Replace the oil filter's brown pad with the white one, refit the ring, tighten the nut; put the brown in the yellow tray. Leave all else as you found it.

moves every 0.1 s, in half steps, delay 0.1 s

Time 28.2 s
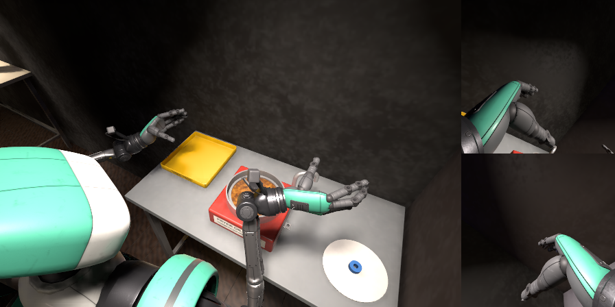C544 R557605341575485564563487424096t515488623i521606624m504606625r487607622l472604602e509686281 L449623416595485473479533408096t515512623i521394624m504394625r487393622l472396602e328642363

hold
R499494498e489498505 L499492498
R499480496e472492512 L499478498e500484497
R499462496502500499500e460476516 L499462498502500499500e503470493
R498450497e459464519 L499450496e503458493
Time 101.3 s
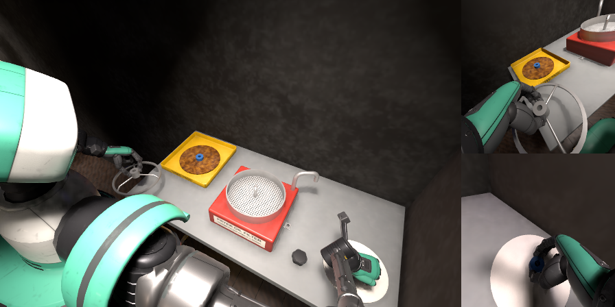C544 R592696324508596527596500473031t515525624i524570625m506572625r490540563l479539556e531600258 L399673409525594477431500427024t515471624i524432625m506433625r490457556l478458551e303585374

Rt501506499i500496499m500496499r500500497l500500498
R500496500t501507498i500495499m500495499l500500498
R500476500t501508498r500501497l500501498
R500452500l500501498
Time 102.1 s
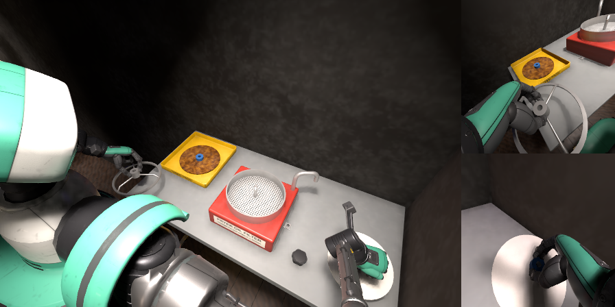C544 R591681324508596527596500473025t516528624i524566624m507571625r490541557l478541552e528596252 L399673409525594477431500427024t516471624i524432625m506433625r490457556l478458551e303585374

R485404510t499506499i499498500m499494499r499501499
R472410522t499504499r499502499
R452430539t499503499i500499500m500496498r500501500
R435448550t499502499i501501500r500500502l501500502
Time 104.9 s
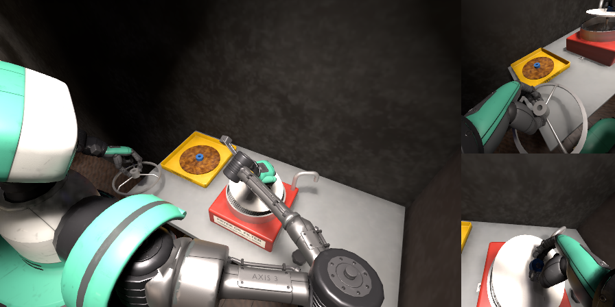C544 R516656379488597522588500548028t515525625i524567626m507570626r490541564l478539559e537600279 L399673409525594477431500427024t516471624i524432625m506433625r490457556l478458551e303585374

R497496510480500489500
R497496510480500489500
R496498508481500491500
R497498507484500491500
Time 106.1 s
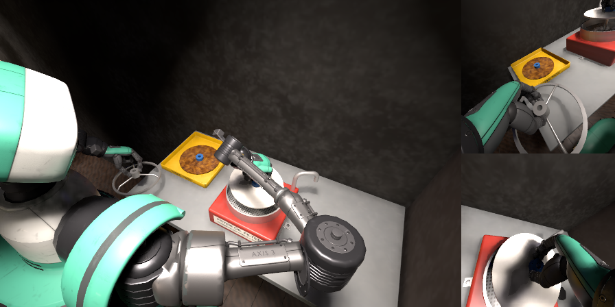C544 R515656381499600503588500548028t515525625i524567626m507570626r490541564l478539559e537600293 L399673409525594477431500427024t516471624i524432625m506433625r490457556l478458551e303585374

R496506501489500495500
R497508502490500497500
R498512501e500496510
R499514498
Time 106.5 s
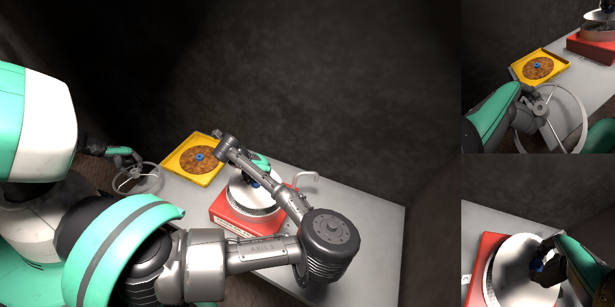C544 R515657381501600497588501548028t515525625i524567626m507570626r490541564l478539559e536601297 L399673409525594477431500427024t516471624i524432625m506433625r490457556l478458551e303585374

R502510499
R502506499
hold
hold
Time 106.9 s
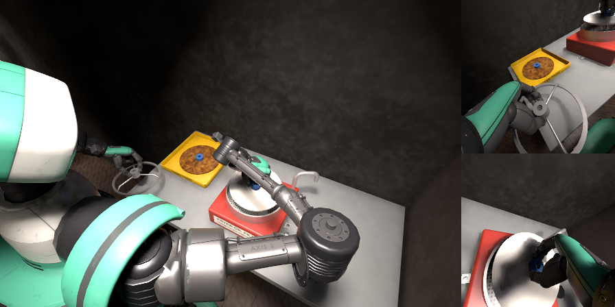C544 R515659381501600497588501548028t515525625i524567626m507570626r490541564l478539559e536601297 L399673409525594477431500427024t516471624i524432625m506433625r490457556l478458551e303585374

R499506498
R499514498
R500518500
R500516500
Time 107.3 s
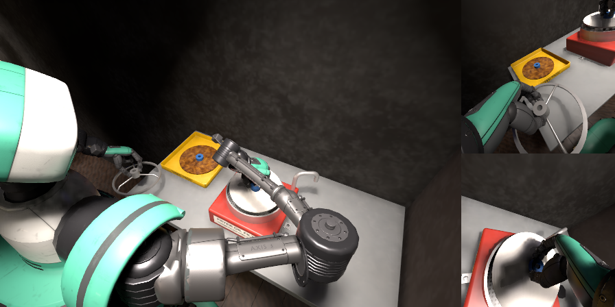C544 R515662381501600497588501548028t515526625i524567626m507570625r490541564l478539559e536602297 L399673409525594477431500427024t516471624i524432625m506433625r490457556l478458551e303585374

R500510500
Rt500502500i500499500m500498500
R499500498
Rt500499500i500502500m500499500r500500502l501500501
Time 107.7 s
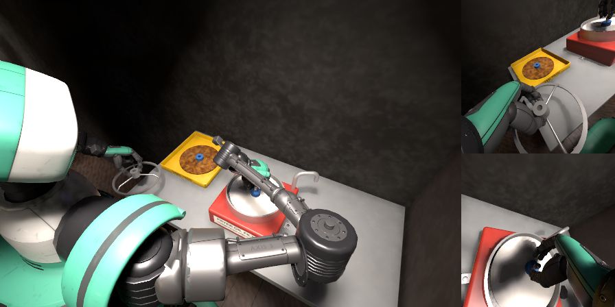C544 R515663381501600497588501548025t515527625i524566626m507568625r490541564l478539559e536602297 L399673409525594477431500427024t516471624i524432625m506433625r490457556l478458551e303585374

R499502498
R500516500
R500532500
R500534500
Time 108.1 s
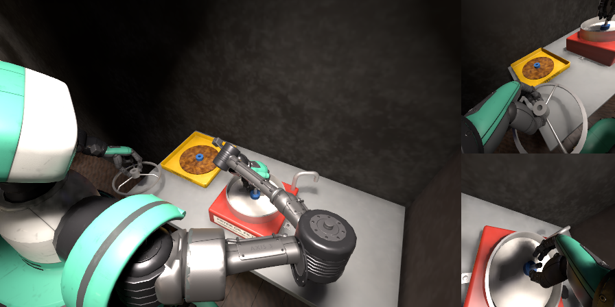C544 R515666381501600497588501548028t515526625i524568626m507568625r490541566l479539560e536603298 L399673409525594477431500427024t516471624i524432625m506433625r490457556l478458551e303585374

R502528499
R502524499
R499520498t500498500i500501500m500502500
Rt500493500i500507500m500508500
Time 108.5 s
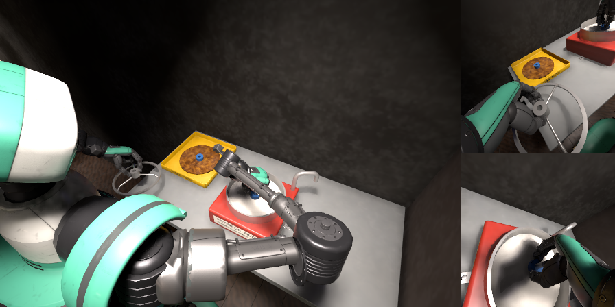C544 R515672381501600497588500548028t515525625i524569626m506567625r490541566l479539560e535605298 L399673409525594477431500427024t516471624i524432625m506433625r490457556l478458551e303585374

Rt500490500i500509500m500512501 Lt504476492
R502500499m500511500
R502496499t500496500m500504500
Rm500499500
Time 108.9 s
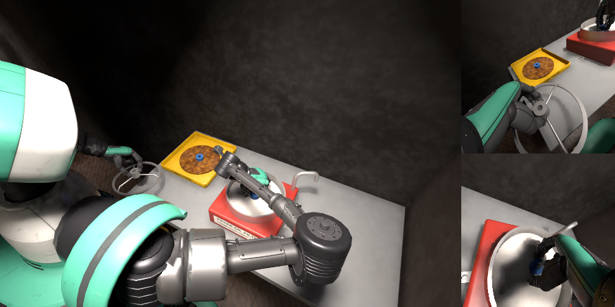C544 R515673381501600497588501548048t515516625i524577626m507580625r490541566l479539560e535606298 L399673409525594477431500427024t516472624i524432625m506433625r490457556l478458551e303585374

hold
hold
R500470500t500496500i500505500m500504500
R502440499t500498500i500502500m500502500e504474495
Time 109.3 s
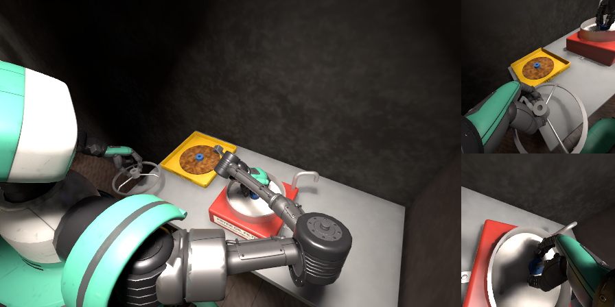C544 R515670381501600497588501548048t515515625i524578626m506578626r490541566l479539560e535605298 L399673409525594477431500427024t516472624i524432625m506433625r490457556l478458551e303585374

R503422493500496500500t500493500i500507500m500507500e505466487
R507422483500488500500t500494500i500506500m500506500e506468464 L503496498
R525450458498456501500 L528486498
R540480435500426503500 L555476495
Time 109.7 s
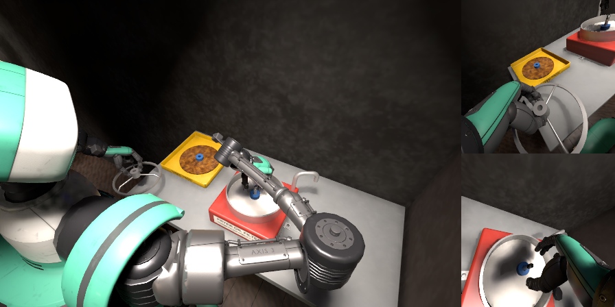C544 R517656377501600497579501561062t515509625i524586626m507585626r490541566l479539560e537599287 L402672409525594477431500427024t516472624i524432625m506433625r490457556l478458551e303587375

R547500423500416503500 L577470492
R545504425500418503500 L589464491
R542504431501422502500 L587464492t502476491m500510496
R540504438501430502500 L580468493
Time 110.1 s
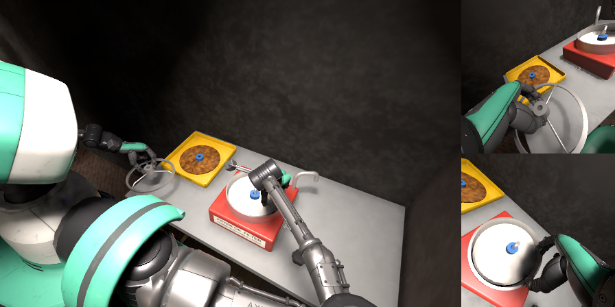C544 R526656363501600497537502593064t515508625i524586626m507586626r490541566l479539560e533596262 L418666408525594477431500427024t517472624i524432625m506433625r490457556l478458551e307598381

R538504442502434503500 L576470490
R538506442501434504500 L577470488
R539508441501434502500 L577468485t503475491m499511496
R538512442501432502500 L578468482
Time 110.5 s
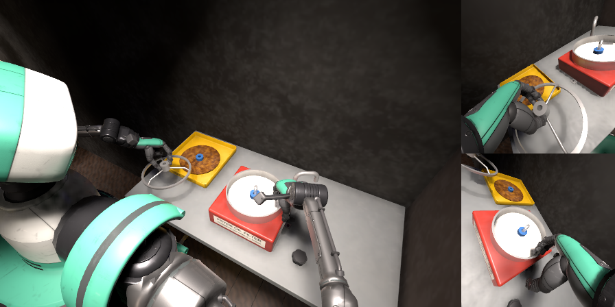C544 R535657351501600499488502599064t515508625i524586626m507586626r490541566l479539560e526594247 L434661406525594476431500427024t516471624i524432625m506433625r490457556l478458551e318614391

R539526441501440504500e499510498 L587466478502500499500e594548539
R540548438501454504500 L602462475e615542542
R539572441501470502500 L611460471e630536536
R532588448 L614462467e633526526
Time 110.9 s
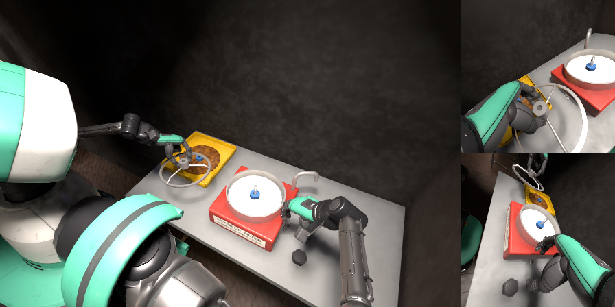C544 R543664338500600500451500587064t515508625i524586626m507586626r490541566l479539560e525595246 L455653402525594476431500427024t516471624i524431626m505433625r490457556l478458551e338625400

R524582461 L613470462502498499500e632516515
R517564471 L612478458e632510503
R509536484 L612486454502496499500e626504492
R503514493 L609492450e621500481
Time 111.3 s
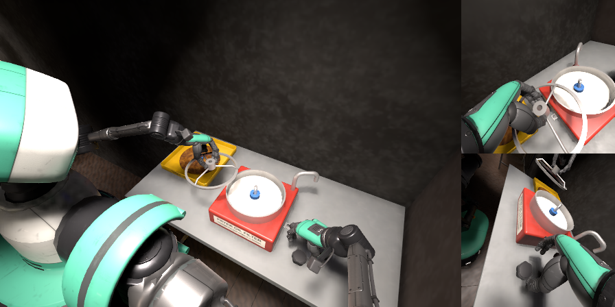C544 R549680331500600500448500585064t515508625i524586626m507586626r490541566l479539560e526596247 L480648394525594477432499427024t516471624i524431626m505433625r490457556l478458551e367629405

L611494449500496497500e615494473
R499498498 L611496449500496497500e611490464
L603498452500496497500e599486460
L588500458500496497500e583486459
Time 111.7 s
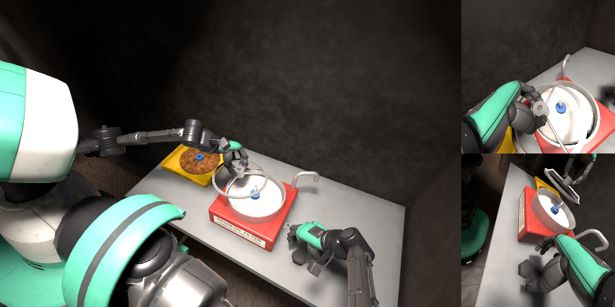C544 R549681330500600500448500585064t515508625i524586626m507586626r490541566l479539560e526596247 L505648384525594477434499425024t516471624i524431626m505433625r490457556l478458551e394628400

L560512470e553494468
L528526488
L506528498499498498500
L498516501
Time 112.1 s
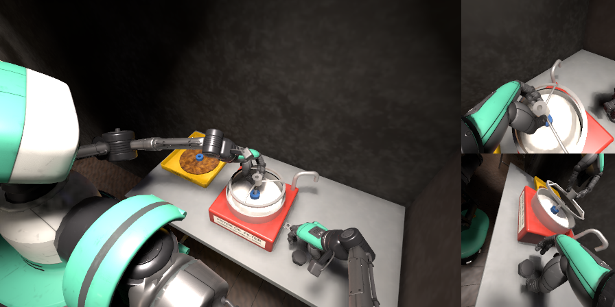C544 R549681330500600500448500585064t515508625i524586626m507586626r490541566l479539560e526596247 L516652379525594478435500424024t516471624i524431626m505433625r490457556l478458551e406626393

hold
hold
hold
hold
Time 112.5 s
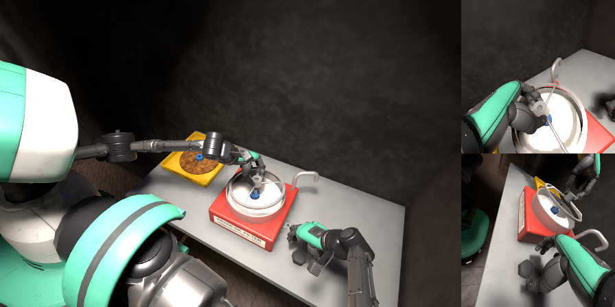C544 R549681330500600500448500585064t515508625i524586626m507586626r490541566l479539560e526596247 L516654379526594478436499423024t516471624i524431626m505433625r490457556l478458551e406628393

hold
Lt502475491i498515495
hold
L498496501
R498498501
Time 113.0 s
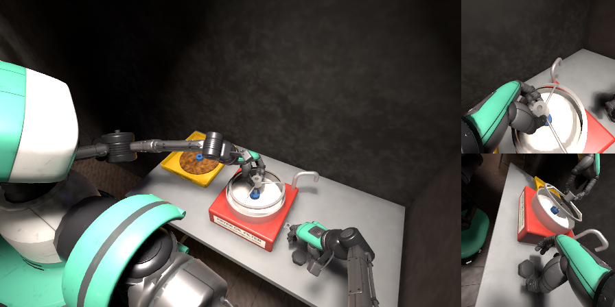C544 R549681330500600500448500585064t515508625i524586626m507586626r490541566l479539560e526596247 L516654379526594478436499423024t515471624i524432625m505433625r490457556l478458551e406628393

hold
L498496501
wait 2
L497500500503500500500
L496506498508500504500
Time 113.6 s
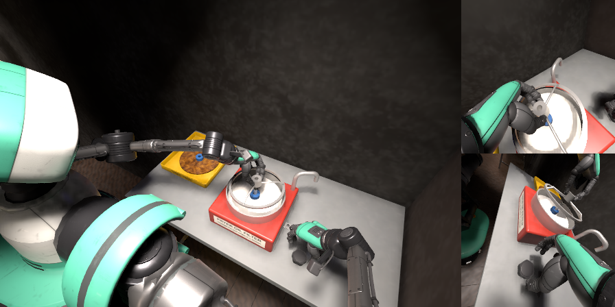C544 R549681331500600500448500585064t515508625i524586626m507586626r490541566l479539560e526596247 L516654379526594478436500423024t515471624i524432625m505433625r490457556l478458551e406628393

L496510498509500506500
L496510498508500504500e505488504
L497512500e501484509
L497512500501500502500e500488507
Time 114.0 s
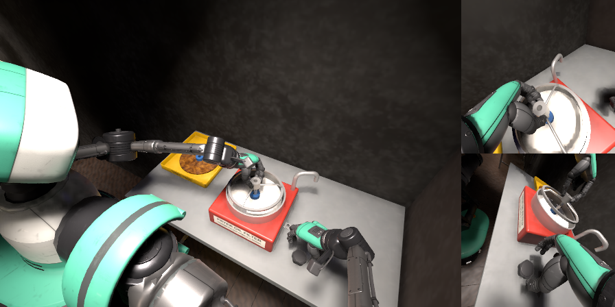C544 R549681331500600500448500585064t515508625i524586626m507586626r490541566l479539560e526596247 L515657379523596483436502423024t515471624i524432625m505433625r490457556l478458551e407627393

L498508501e501492504
Lt503474490i497515495
L498506501
R500500500
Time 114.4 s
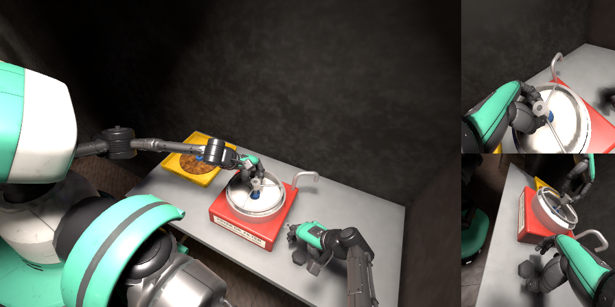C544 R548681330500600500448500585064t515508625i524586626m507586626r490541566l479539560e526596247 L515657379522596484436502424024t515471624i524432625m505433625r490457556l478458551e407625394

Lt503472489i498516495m501512495
L500504503i498517495
L501502504t503471488m501513495
L499502506
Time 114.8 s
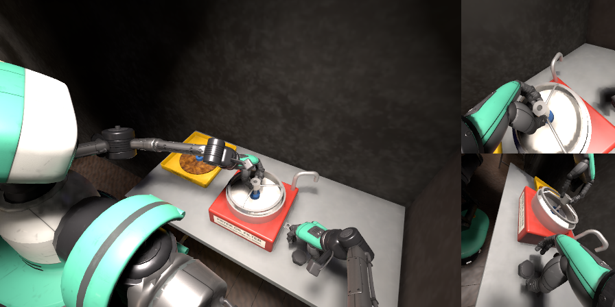C544 R548681330500600500448500585064t515508625i524586626m507586626r490541566l479539560e526596247 L515657379522596483436502423024t516471624i524432625m506433625r490457556l478458551e407624394

L496502505
L494500499t503473489m500513495
L492496496
L494496495t502475490i497517495m500512495
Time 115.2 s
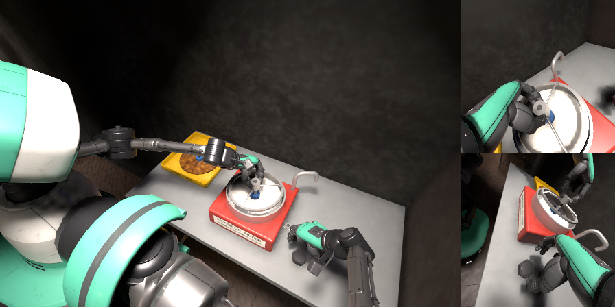C544 R549681331500600500448500585064t515508625i524586626m507586626r490541566l479539560e526596247 L515658379522596483436501423024t516470623i524431625m507432626r490457556l478458551e406625394

L495496493t502476491i497517495
L499496491t502477492
L500496490t502478492i497517495
L501496492
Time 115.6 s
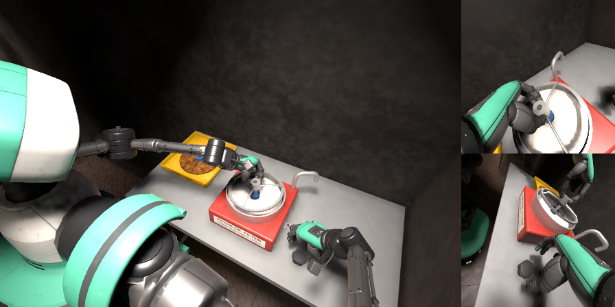C544 R549681331500600500448500585064t515508625i524586626m507586626r490541566l479539560e526596247 L515658379522596484436502423024t515470624i524430625m507432626r490457556l478458551e407625394

L504494495
L503494498
L502494499t504476491
L498494501
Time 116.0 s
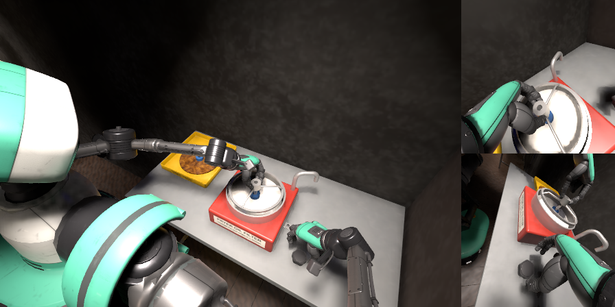C544 R548681331500600500448500585064t515508625i524586626m507586626r490541566l479539560e526596247 L516658379522596483436501423024t514471624i523431625m507432626r490457556l478458551e407625393

L498494504
L497498502
L496500498
L497500495
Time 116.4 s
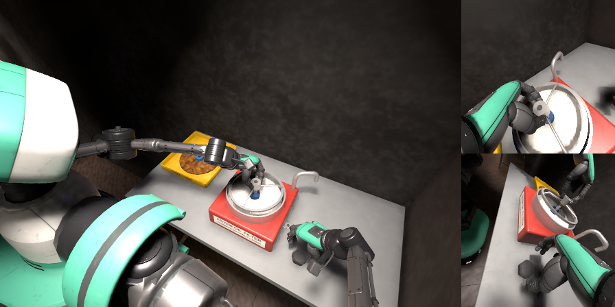C544 R548681330500600500448500585064t515508625i524586626m507586626r490541566l479539560e526596247 L516658379522596483436501423024t515471624i523431625m507432625r490457556l478458551e407625394

hold
hold
hold
L496504498
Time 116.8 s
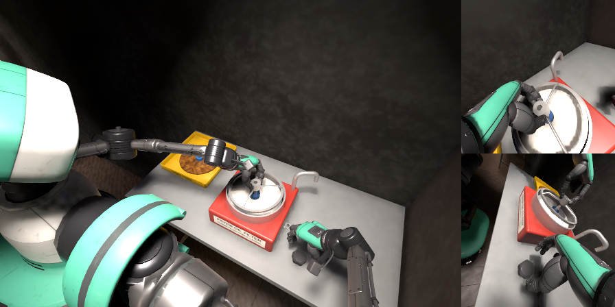C544 R549681331500600500448500585064t515508625i524586626m507586626r490541566l479539560e526596247 L516659379522596483436501423024t515470624i523431625m507432626r490457556l478458551e407625394

L497512500
L497516500
L497514500
L497508500
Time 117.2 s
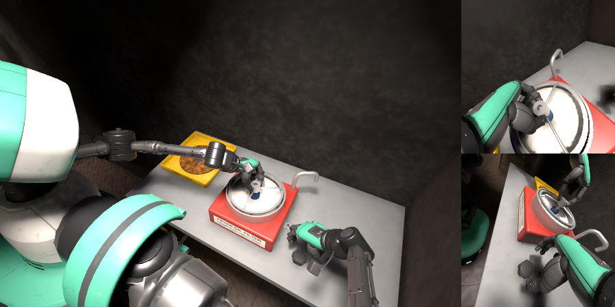C544 R549681331500600500448500585064t515508625i524586626m507586626r490541566l479539560e526596247 L516661379522596483436502423024t515471624i523431625m507432625r490457556l478458551e406626393

hold
Lt503475491m499513495
hold
L497506500t503474490i498517495
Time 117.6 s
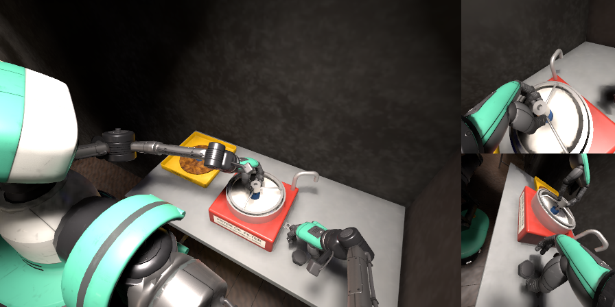C544 R548681330500600500448500585064t515508625i524586626m507586626r490541566l479539560e526596247 L516661379523596484436502424024t516470624i523431625m506433625r490457556l478458551e406627393

L498504501
L499502506
L496502505
L495502503
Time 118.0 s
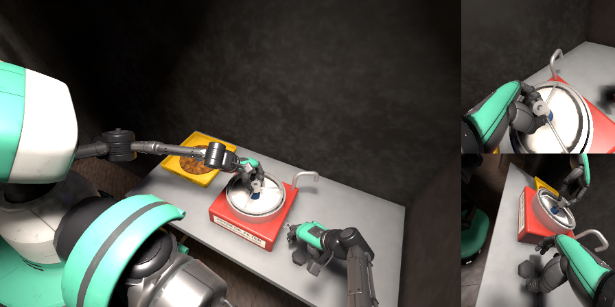C544 R548681330500600500448500585064t515508625i524586626m507586626r490541566l479539560e526596247 L516662379522596483436501424024t516470624i524431625m506433625r490457556l478458551e406626393

L493498500
L492496499
L495496496
L495496493t502476491
L497496492
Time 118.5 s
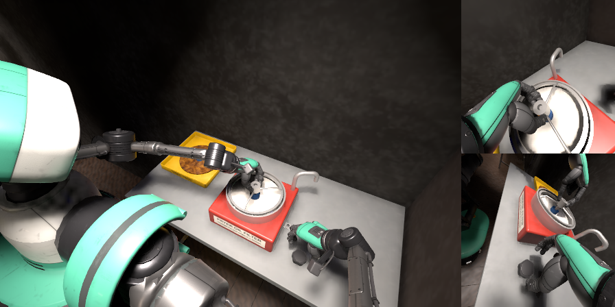C544 R549681331500600500448500585064t515508625i524586626m507586626r490541566l479539560e526596247 L515662379522596483436502423024t516470624i524430626m506433625r490457556l478458551e406627393

L500496493
L501496494
L502496496
L502496499
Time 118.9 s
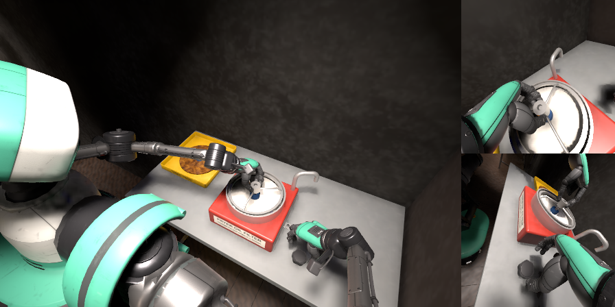C544 R548681331500600500448500585064t515508625i524586626m507586626r490541566l479539560e526596247 L516662379522596484436501423024t516470624i524430626m506433625r490457556l478458551e407627393

L501496502
L500496503
L498496504
L496496501
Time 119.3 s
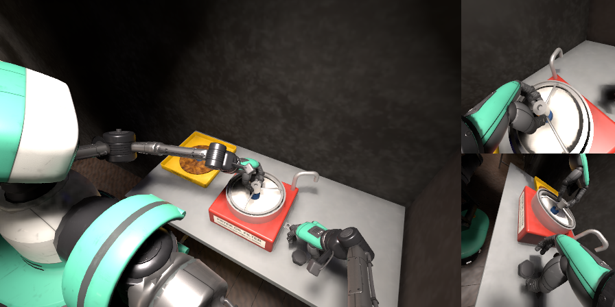C544 R548681330500600500448500585064t515508625i524586626m507586626r490541566l479539560e526596247 L516662379522596483436501423024t516470624i524430626m506433625r490457556l478458551e407627393

L496498498
L498500497
Lt502477491i498517495
hold
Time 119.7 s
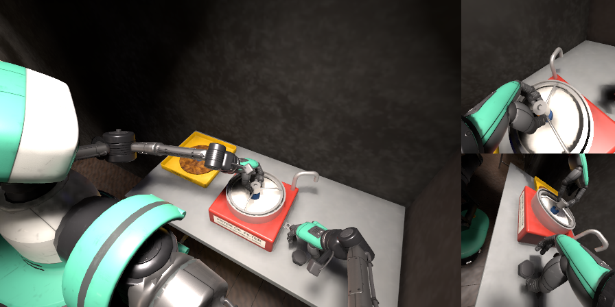C544 R549681330500600500448500585064t515508625i524586626m507586626r490541566l479539560e526596247 L516663379522596483436501423024t516470624i524430626m506433625r490457556l478458551e406627393

hold
R502522499t500499500i500501500 L499506498e500496503
R503546498t501508500i499497500m500496500r500500499l500500499 L499516498
R503550498t500501500i500499500m500498500r500499500l499500500 L497520500
